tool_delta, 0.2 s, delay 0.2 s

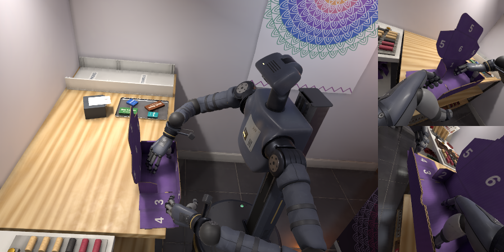R -40 971 913, -3 100 -3, -59 -4 -80, 96, tips 15 -16 120, 21 105 124, 4 111 124, -13 107 122, -27 102 103. L 61 902 667, 12 50 86, 99 -6 -10, 69, tips 15 -5 125, 21 -89 125, 4 -89 126, -12 -90 121, -28 -91 108. Base. Camera 1834, 6 62 78, 100 -9 0

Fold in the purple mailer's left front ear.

R500497509505501499498t499500500i500501500m501484503r500500500l500502499 L482547505492488512501t500500500i500500500m500500500r500500500l500500500 B500500500
